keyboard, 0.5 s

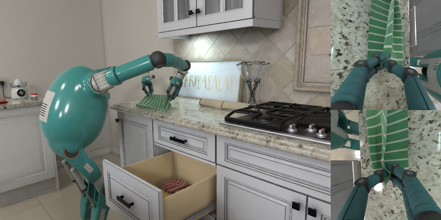R 18 253 1746, -46 89 3, 71 34 62, 0, tips 0 -1 144, 12 2 147, -12 3 146. L -134 250 1940, 9 79 -60, -71 -37 -60, 0, tips 0 0 143, 12 -2 145, -12 -7 145. Base. Camera 1242, -1 19 98, 100 3 0

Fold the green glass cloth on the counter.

R> d12 f31 w10 k3 j6 L> d11 f31 w9 k4 q1 j5
